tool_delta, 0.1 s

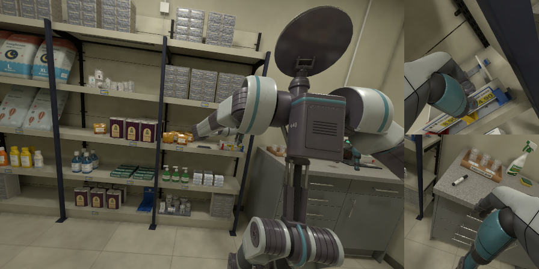R 935 246 848, -15 99 -3, 6 4 100, 119, tips 21 -14 152, 30 130 154, 6 130 155. L 394 324 1372, -5 99 11, 0 11 -99, 0, tips 21 -51 152, 30 -67 154, 5 -67 154. Base. Camera 403, 2 20 98, 99 -12 0

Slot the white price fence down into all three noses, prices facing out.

R500500500t500500500i500500500m500500500 L500501506500500501500t506452471i499532482m502517490 B500500500
